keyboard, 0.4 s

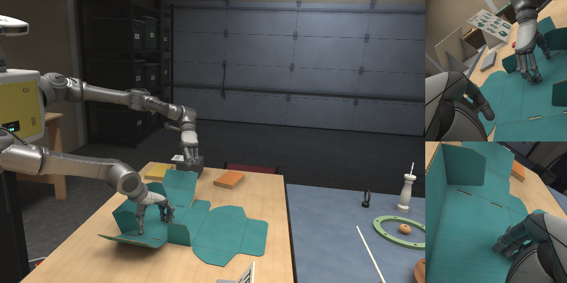R -180 583 946, 1 100 1, 66 -1 75, 88, tips 10 -2 134, 24 101 136, 6 104 135, -12 105 131. L -86 473 1211, 4 98 -20, -23 21 95, 33, tips 13 -15 127, 16 -81 124, 7 -47 80, -11 -44 71. Base. Camera 601, 1 29 96, 100 -4 0

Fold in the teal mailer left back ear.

R> x2 L> d58 f34 s48 q6 x3 thumb 1 -4 -4
